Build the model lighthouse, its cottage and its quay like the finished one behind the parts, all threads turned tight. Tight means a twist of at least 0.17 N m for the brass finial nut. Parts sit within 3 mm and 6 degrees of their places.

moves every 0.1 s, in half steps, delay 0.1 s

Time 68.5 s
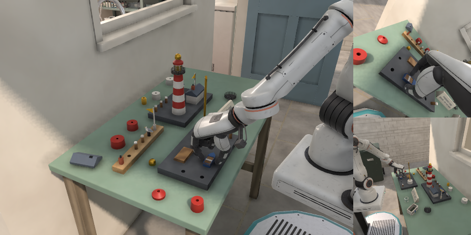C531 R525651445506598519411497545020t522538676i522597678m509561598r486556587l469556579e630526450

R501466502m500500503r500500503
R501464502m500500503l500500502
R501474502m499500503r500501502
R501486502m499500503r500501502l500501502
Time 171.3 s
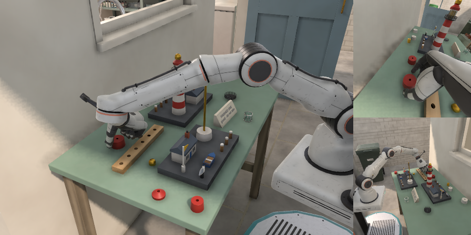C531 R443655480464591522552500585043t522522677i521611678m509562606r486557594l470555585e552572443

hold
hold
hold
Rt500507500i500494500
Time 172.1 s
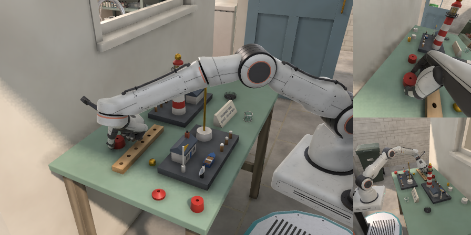C531 R443657480464590522552500585032t522530677i521604678m509561605r486557594l470555584e552572443

Rt501517497i502483497r500500496
Rm500500495r500500496l501501496
Rm500500495r500500496l501501496
Rt501515497r500500496
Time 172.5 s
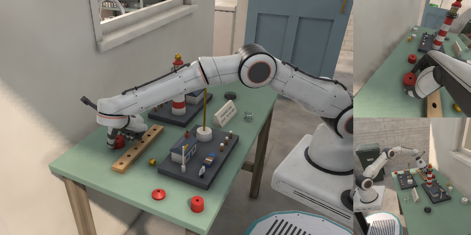C531 R443657480464591522552500585027t521533677i522601678m509561599r486557589l470556580e552572443

Rm500500496r499501496l500501497
Rm500500496r499501496l500501497
hold
Ri501486497m500501496r500501496l500501497
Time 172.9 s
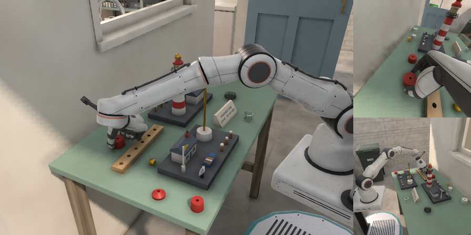C531 R443657480464591522552500585027t521533676i522601678m509561594r486558584l470557576e552572443

R503486500
R503464500
R508438501500500503500m500502498r500502498l500501499
R520418501501504504500
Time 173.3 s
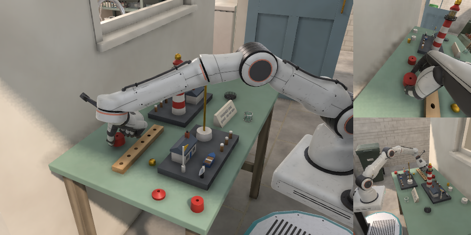C531 R443652480463590522552501585027t521533676i521601678m509562590r486559581l469558573e553571443

R535408501503508503500
R548408497503512500500
R560410498503516500500
R565414498503518497500
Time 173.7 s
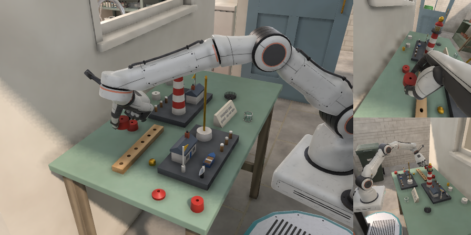C531 R451633480463589526558501582028t521533676i521601678m509564589r486560580l469559572e560560443

R571420499503520497500
R574422499503520497500
R577422499503520497500
R579426499500522497500
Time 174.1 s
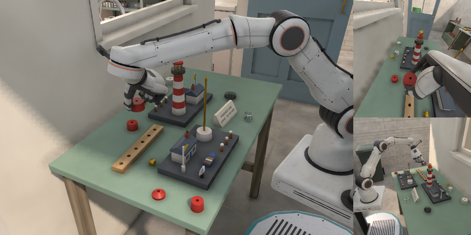C531 R466615480467589532568499573028t521533676i521601678m509564589r486560580l469559572e569550443

R581428501500522497500
R584428501500522500500
R584432501498524501500
R586432501498524501500
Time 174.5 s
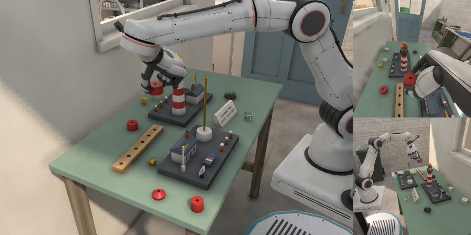C531 R484600480471589536578500562028t521533676i521601678m509564589r486560580l469559572e580542444

R586434501498524501500
R589436501497526503500
R591442503495526504500
R593448503495524504500
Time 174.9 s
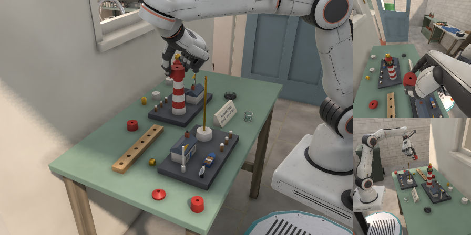C531 R502586481474589538588505548028t521533676i521601678m509564589r486560580l469559572e593534446

R592464502496520501500
R588490503498514494500
R565516501499508487500
R535534501501506486500
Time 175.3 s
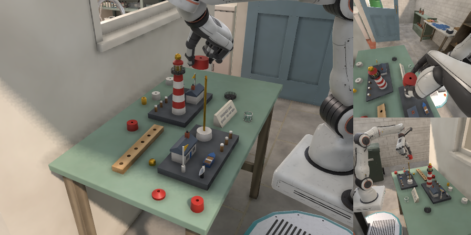C531 R521581481478590539592506538028t521533676i521601678m509564589r486560580l469559572e607529448

R511534501501504489500
R503520503
hold
hold
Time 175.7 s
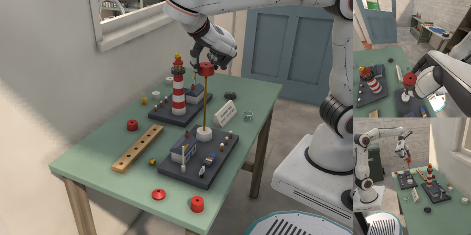C531 R524586481484590540593501536028t521533676i521601678m509564589r486560580l469559572e607529448

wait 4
R503500500
R503506500
R504510502500500503500
R504510502
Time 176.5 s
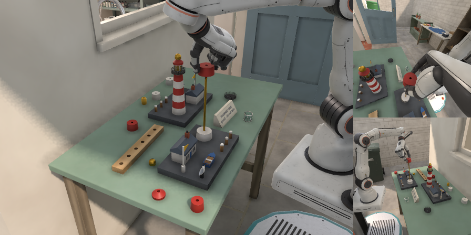C531 R524587481485591539593500536028t521533676i521601678m509564589r486560580l469559572e607529448

R504508502
R503510500
R503510500
R503506500
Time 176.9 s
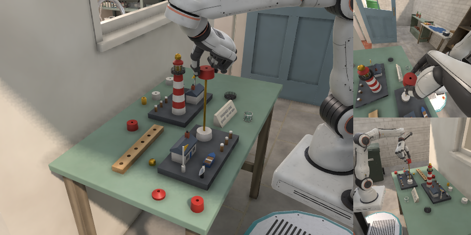C531 R524589481484590539593501536028t521533676i521601678m509564589r486560580l469559572e608529448

R503502500
hold
hold
R501502502
R501518502
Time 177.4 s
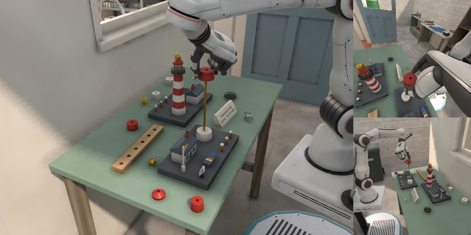C531 R524591481484590539593501536028t521533676i521601678m509564589r486560580l469559572e608529448

R504538502
R504562502
R503580500
R503592500
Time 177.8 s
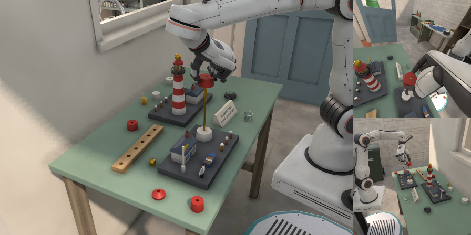C531 R524599481484590540593501536028t521533676i521601678m509564589r486560580l469559572e607529448

R503594500
R503596500
R506596500
R506594500
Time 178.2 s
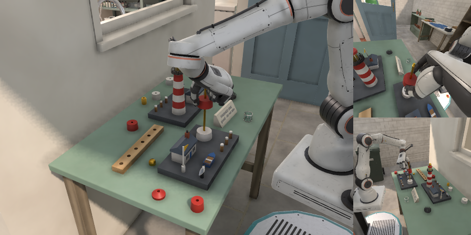C531 R524620481484590540594501535028t521533676i521601678m509564589r486560580l469559572e602531447

R504588499
R503570500
R504552502
R504532502
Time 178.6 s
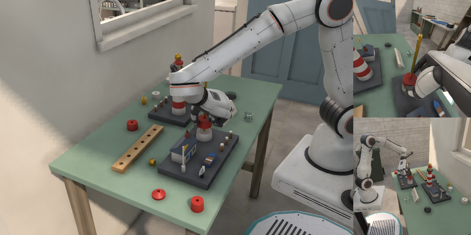C531 R524639481484590541593501535028t522533677i521601678m509564589r486560580l469559572e595534447

R503518500
hold
hold
Rt499511498i501490499r499501500
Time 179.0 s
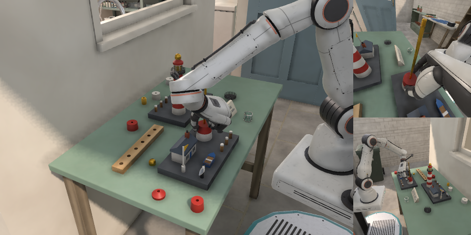C531 R524643481484590540593501536028t522533677i522600677m509564589r486560580l469559572e593534447

R503500500t500504499i501497499r500501500
Rt500499500i500501500r500499500
Rt500499500i500501500r500499500
Rt500499500i500502500
R503494500t500498500i500502500
R505478493t500493500i500506500m500499503r500500502l500499502
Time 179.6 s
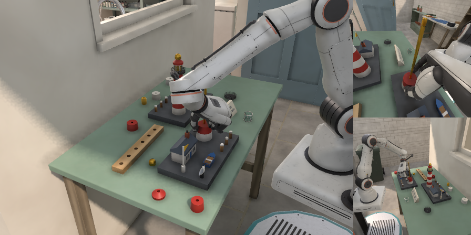C531 R524644481484590540593501536032t522530677i522602678m509564589r486560580l469559572e593534447

R508462485t499492500i499506500m500499508r500497504
R510454481t499495500m500497510r500498508l501497507
R508456482m500499510r500499506l501499505
R506472489m500500508r500500504l501499503
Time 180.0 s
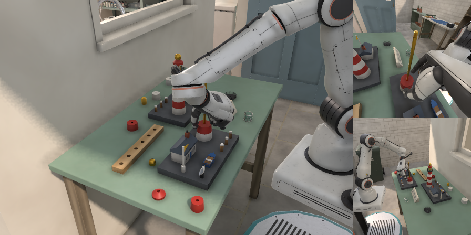C531 R525637478484590539593501536041t521523677i521609678m509562596r486557584l469557576e597533446

Rr500500503l501498504
Ri500501501m500500503r500500503l501498504
Rr500500503
Rr500500503l500500502
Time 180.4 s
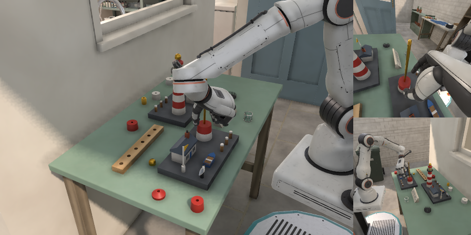C531 R526634477484590539593501536042t521523677i521609678m509562604r486557590l470555582e599532446

Rr500500503l500501502
R501500502
hold
hold
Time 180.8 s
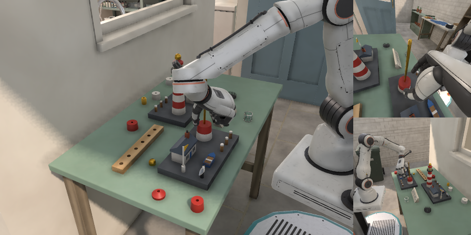C531 R526634477484590540593501536042t521523677i521610678m509561605r486557594l470555584e599532446

hold
R508478493498494504500t500501500i500499500
R515456484498490510500
R530440479496484514500
R539440481495478515500
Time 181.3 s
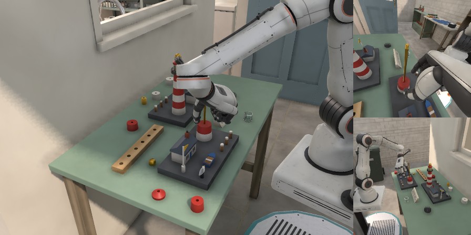C531 R527629475479590538592505539041t521523677i521609678m509561605r486557594l470555584e605530446

R549450489496476514500
R556464504498476510500
R556480533498478507500
R549492561500480503500
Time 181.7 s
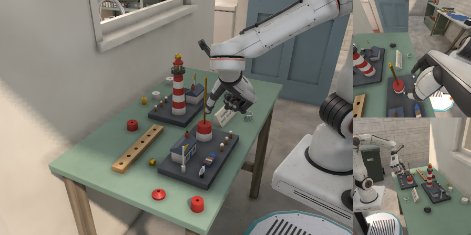C531 R536619472463588530582515555041t521524677i521609679m509561605r486557594l470555584e630526450

R528498587500484500500
R508500603502488499500
R494500609503490497500
R488498607506490498500
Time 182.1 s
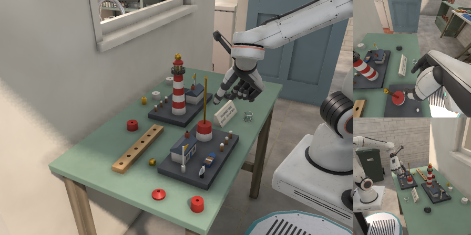C531 R542618489458587524573517566040t521524677i521609679m509561605r486557594l470555584e645528450

R482498607507490496500
R479500609509488495500
R476500609509486495500
R475500608509484495500
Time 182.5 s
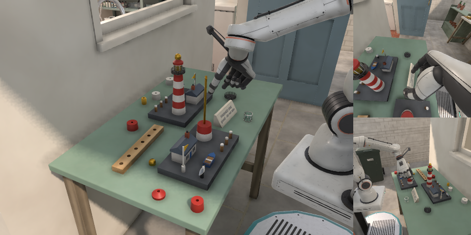C531 R538618512458588523567513573040t521524677i521609679m509561605r486557594l470555584e641527447

R473498606509484495500
R472500607509484495500
R472500607509488495500
R471502606509492495500
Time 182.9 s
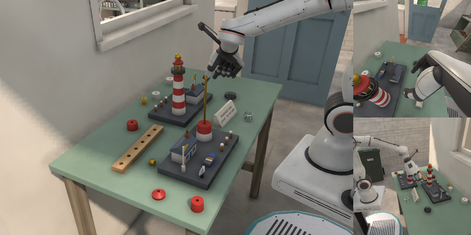C531 R533618535459589521557507582040t521524677i521609679m509561605r486557594l470555584e631526449

R469502604509496498500
R468504606507502499500
R465506603505508503500
R462508602505512503500
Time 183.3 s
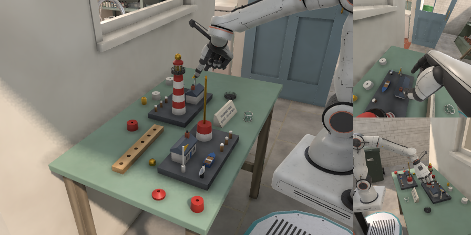C531 R526618557461589523554502584040t521524677i521609679m509561605r486557594l470555584e617528458

R462508602505512503500
R458510601505512506500
R457514599505510506500
R453518598508510506500
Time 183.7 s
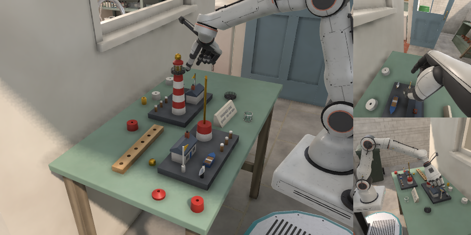C531 R518620579461588527560502580040t521524677i521609679m509561605r486557594l470555584e603533471

R449520590508508506500
R445522586507506508500
R444528581507504508500
R445538577507504508500
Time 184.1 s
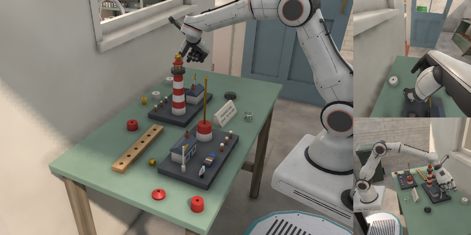C531 R506624598459586532564502577040t521524677i521609679m509561605r486557594l470555584e590544484

R447550570508504506500
R451562565
R461574550503502503500
R474578537501502502500
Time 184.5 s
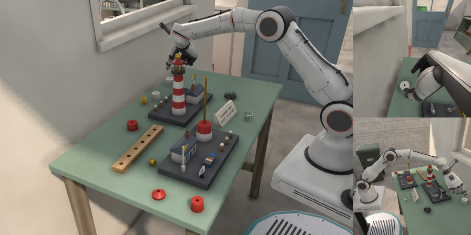C531 R495633614458583535565501576040t521524677i521609679m509561605r486557594l470555584e578559496

R487568519500502500500
R497550508
R503528503
R503510500
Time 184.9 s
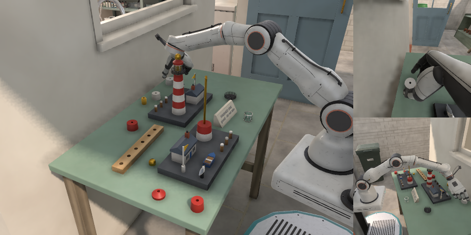C531 R491647619458584535566501575040t521524677i521609679m509561605r486557594l470555584e573570501

R502500499500500500500
R502500499
hold
hold
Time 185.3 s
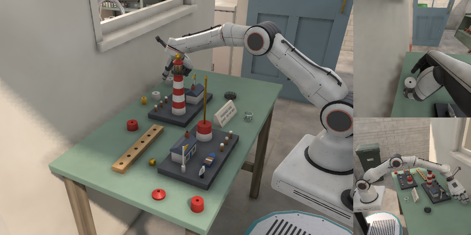C531 R491649619458584535566501575040t521524677i521609679m509561605r486557594l470555584e573570501

hold
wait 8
R503506497502500499500
R502518496503500500500
R500528497
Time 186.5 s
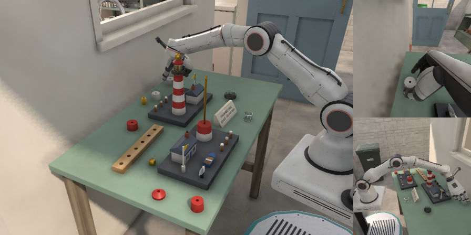C531 R491650619459584536566501575040t521524677i521609679m509561605r486557594l470555584e572571501

R502530499
R503520500
R503510500
hold
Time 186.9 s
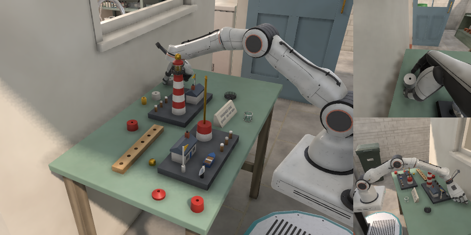C531 R491656619458583536566500575040t521524677i521609679m509561605r486557594l470555584e572572502

hold
R502498499
hold
Rt500503500i500496500
Rt500509500i500490500
Rt500513500i500487500
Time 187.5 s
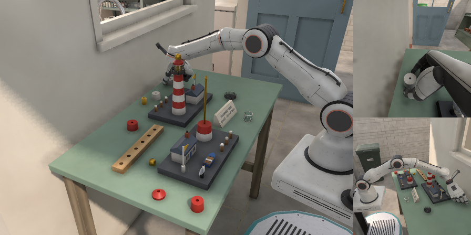C531 R491656619458583536566500575038t521525677i521607679m509561605r486557594l470555584e571573502

Rt500503500i500496499
Rt501508499i501491498m500500498r500500497l501500498
Rt501512498i502487497m500499495r500500496l501501496
Rt501515497i502485497r500500496
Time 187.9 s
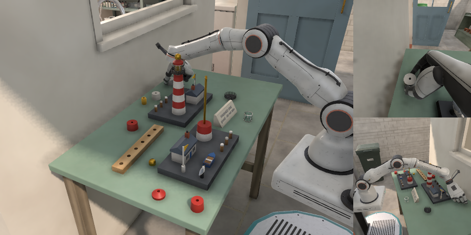C531 R491656619458583536566500575026t521533677i522598678m509561604r486557592l470556583e571573502

Rt501515497m500500495r500500496l501501496
Rt501515497i501486497m500500495r500500496l501501497
Ri501485497r500500496l500501497
Rm500500496r499501496l500500497
